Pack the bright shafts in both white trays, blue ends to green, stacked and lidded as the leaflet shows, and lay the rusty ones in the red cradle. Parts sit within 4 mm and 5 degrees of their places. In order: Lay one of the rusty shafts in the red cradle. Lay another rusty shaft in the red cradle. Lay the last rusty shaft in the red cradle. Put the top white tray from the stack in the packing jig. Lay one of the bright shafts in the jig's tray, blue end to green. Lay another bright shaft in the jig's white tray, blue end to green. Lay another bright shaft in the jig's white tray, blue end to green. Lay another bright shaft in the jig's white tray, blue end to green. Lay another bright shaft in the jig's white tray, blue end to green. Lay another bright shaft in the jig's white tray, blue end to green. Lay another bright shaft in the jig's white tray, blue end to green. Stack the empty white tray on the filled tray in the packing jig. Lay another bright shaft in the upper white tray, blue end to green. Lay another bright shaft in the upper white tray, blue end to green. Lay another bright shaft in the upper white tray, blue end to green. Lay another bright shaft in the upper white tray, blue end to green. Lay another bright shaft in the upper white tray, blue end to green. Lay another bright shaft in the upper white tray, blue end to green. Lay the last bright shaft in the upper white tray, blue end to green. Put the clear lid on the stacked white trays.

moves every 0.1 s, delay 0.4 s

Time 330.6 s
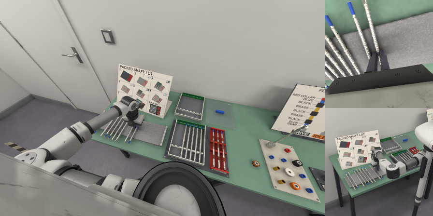C549 R457655343500600500596500472009e415579264 E516549

R516472496500514500500
R528474493500526500500
R534480492500535500500
R534487492499538500500e503495513
R532492492499539500500
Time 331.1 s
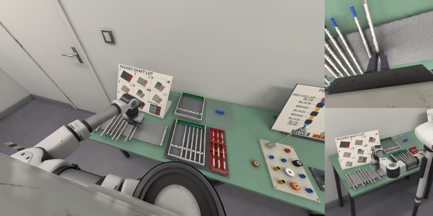C549 R460648342500600500593500464009e415575264 E516549

R530494493499539500500
R528495493500539499500
R527496493500538499500
R526497493500538500500
